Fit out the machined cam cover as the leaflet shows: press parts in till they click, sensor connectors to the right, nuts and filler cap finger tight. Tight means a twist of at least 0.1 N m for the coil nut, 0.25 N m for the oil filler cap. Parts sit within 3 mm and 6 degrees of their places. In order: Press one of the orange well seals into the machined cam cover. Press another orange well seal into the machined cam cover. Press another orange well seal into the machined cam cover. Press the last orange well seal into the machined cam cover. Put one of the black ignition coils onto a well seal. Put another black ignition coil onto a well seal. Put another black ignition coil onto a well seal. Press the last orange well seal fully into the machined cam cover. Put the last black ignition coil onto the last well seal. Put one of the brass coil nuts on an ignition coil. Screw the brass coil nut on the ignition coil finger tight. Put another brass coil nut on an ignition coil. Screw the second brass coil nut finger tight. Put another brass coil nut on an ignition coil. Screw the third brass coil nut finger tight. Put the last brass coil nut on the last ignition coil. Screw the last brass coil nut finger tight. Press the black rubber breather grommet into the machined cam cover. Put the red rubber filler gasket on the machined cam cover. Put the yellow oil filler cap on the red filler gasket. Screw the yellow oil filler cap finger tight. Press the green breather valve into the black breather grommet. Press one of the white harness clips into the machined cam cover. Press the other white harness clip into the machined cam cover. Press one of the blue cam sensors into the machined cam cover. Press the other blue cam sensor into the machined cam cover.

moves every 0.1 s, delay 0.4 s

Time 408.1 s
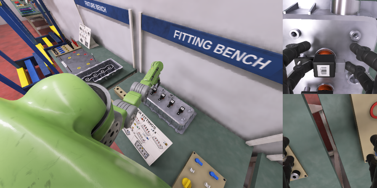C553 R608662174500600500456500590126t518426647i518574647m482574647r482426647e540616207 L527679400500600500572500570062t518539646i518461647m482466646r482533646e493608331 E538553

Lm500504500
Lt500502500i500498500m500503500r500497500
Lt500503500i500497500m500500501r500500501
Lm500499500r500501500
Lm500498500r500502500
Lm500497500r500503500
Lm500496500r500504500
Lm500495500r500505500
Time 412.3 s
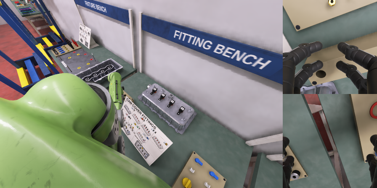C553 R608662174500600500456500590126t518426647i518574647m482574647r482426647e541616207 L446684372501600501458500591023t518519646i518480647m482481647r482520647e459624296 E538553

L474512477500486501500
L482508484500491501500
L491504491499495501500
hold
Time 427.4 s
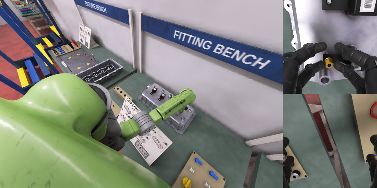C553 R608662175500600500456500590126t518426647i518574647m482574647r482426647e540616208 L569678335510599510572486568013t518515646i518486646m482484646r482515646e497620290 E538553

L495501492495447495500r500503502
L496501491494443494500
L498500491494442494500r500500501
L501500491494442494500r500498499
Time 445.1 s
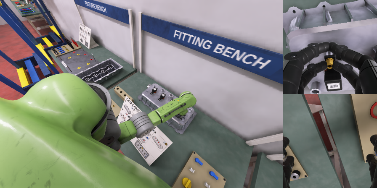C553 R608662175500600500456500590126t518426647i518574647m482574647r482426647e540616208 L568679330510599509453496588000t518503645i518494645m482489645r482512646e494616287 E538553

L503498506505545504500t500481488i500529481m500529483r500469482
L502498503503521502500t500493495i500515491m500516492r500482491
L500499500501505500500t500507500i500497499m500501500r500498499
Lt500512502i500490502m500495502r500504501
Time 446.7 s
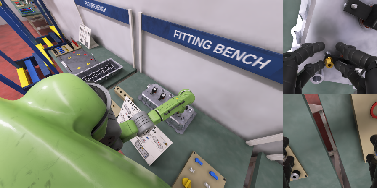C553 R608662175500600500456500590126t518426647i518574647m482574647r482426647e540616208 L568679334510599510533487593016t518516647i518484647m482484647r482517646e495619289 E538553

L505499494494442494500
L507498495494442494500r500499500
L507499497494442494500e508494502
L507498499494442494500e508495503
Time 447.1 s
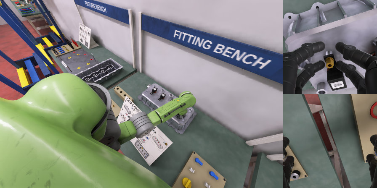C553 R608662174500600500456500590126t518426647i518574647m482574647r482426647e540616208 L569679330510599510447497585016t518516647i518484647m482484647r482518647e494616287 E538553

L507498501494442494500
L507498503494443494500
L505499503496456495500t500495500i500505500m500505500r500495500
L502499502498478497500i500505500m500504500
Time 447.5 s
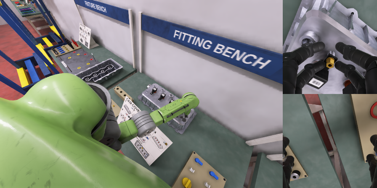C553 R608662175500600500456500590126t518426647i518574647m482574647r482426647e540616208 L572679328510599510401508512016t518516647i518484647m482484647r482517647e497613287 E538553

Lt500495500i500505500m500504500r500494500
Lt500499500i500505500m500499500r500499500
Lt500500499i500505500m500500499
Li500505500r500500499
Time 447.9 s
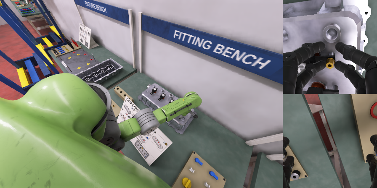C553 R608662175500600500456500590126t518426647i518574647m482574647r482426647e540616208 L575679329509599510424514437014t518515647i518485647m482486646r482516647e500610289 E538553

Lt500496499i500503499m500505499r500494498
Lt500488495i500513493m500515494r500483492
Lt500479490i500524485m500527487r500471485
Lt500474485i500529479m500536478r500464477
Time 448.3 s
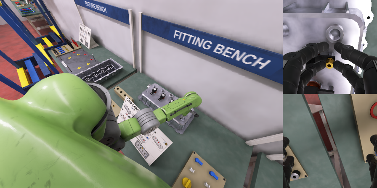C553 R608662175500600500456500590126t518426647i518574647m482574647r482426647e540616208 L576679329510599509427513433006t518514647i518491647m482486647r482514647e501610289 E538553

Lt500478487i500527481
hold
hold
hold
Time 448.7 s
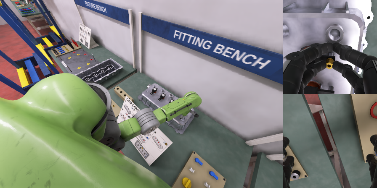C553 R608662175500600500456500590126t518426647i518574647m482574647r482426647e540616208 L575679329510599509427513433000t518509645i518498644m482488646r482511646e501610289 E538553

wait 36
L497499499502513501500
L494500497504537504500
L491500497505553505500
L490500498506558506500
L490500500506559506500
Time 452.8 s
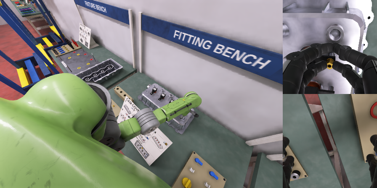C553 R608662174500600500456500590126t518426647i518574647m482574647r482426647e540616208 L575679329510599509425514435000t518508645i518499643m482489646r482511646e500610289 E538553

L490499502506559506500
L491499504506558506500
L492499506506558506500
L493498507506558505500
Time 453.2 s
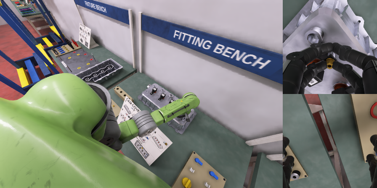C553 R608662174500600500456500590126t518426647i518574647m482574647r482426647e540616208 L572679328510599510401509508000t518508645i518499643m482489646r482511646e497613287 E538553

L495498508506559505500r500464478
L497498509506558506500
L499498509507558506500
L501498509507558505500
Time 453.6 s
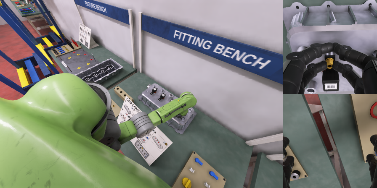C553 R608662175500600500456500590126t518426647i518574647m482574647r482426647e540616208 L569680330510599510444498583000t518508645i518499643m482489646r482511646e495616287 E538553

L503498508506558505500
L503498506505545504500
L502498503503521502500m500533480
L500499501
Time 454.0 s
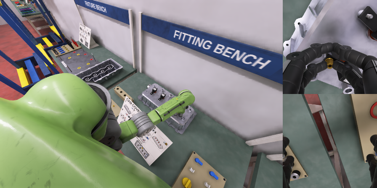C553 R608662175500600500456500590126t518426647i518574647m482574647r482426647e540616208 L568679333510599509530488595000t518508645i518499643m482489645r482512647e495619288 E538553

hold
hold
hold
hold
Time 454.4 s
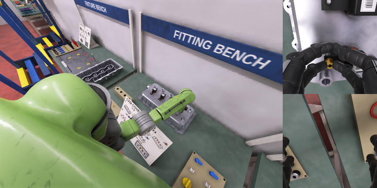C553 R608662175500600500456500590126t518426647i518574647m482574647r482426647e540616208 L569679335510599509574487566000t518508645i518499643m482489645r482512647e497620290 E538553

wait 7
Lt500481490i500522486m500529483r500468481
Lt500492496i500507495m500516493r500482491
Lt500504501i500490502m500499500r500499498
Lt500508502i500486503m500495501r500504500
Lm500495501r500505500
L499500499500500500500i500492502r500505500
hold
Lr500505501
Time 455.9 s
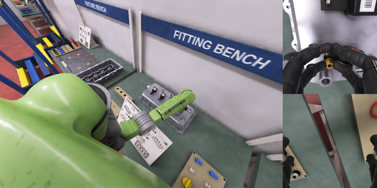C553 R608662175500600500456500590126t518426647i518574647m482574647r482426647e540616208 L569679336510599510573486567000t518510645i518494644m482487646r482513646e497620290 E538553

L497500498499484498500m500501500r500505501
L495501495496460496500
L495502492494446495500r500505502
L496502491494442494500
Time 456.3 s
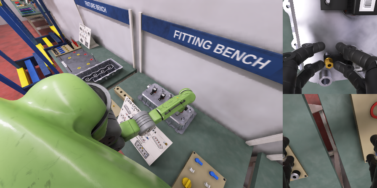C553 R608662175500600500456500590126t518426647i518574647m482574647r482426647e540616208 L569679335510599510573486566016t518516647i518484646m482483647r482514646e497620290 E538553

L498501491494442494500
L500500491494442495500r500499500
L502499492494442495500r500497499
L504499492494442494500
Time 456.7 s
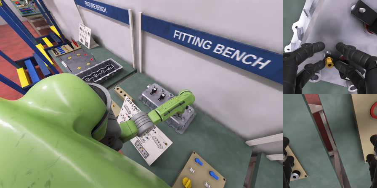C553 R608662175500600500456500590126t518426647i518574647m482574647r482426647e540616208 L568679333510599510521488597016t518516647i518484646m482484647r482518647e495619289 E538553

L506499494494442494500
L507499496494442494500
L507499497494442494500
L507499499494442494500
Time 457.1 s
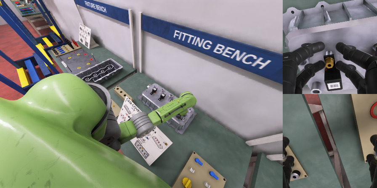C553 R608662174500600500456500590126t518426647i518574647m482574647r482426647e540616208 L569679329510599510437498577016t518516647i518484646m482484647r482518647e495616287 E538553

L507497502494442494500
L507498503494443494500t500499500m500501500
L505499503496457495500t500495500i500504500m500505500r500495500
L501499501499481498500t500495500m500504500
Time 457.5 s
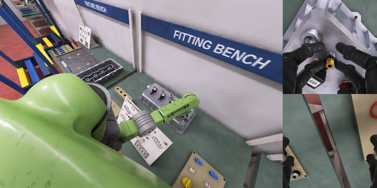C553 R608662175500600500456500590126t518426647i518574647m482574647r482426647e540616208 L572679328509599510400509499016t518516647i518485646m482484647r482517647e497613287 E538553

Lt500495500i500505500m500501500r500495500
L499500500t501499500i500504501m500499500r500500499
Lt501500499i500504500r500501499
Li500505500r500501500
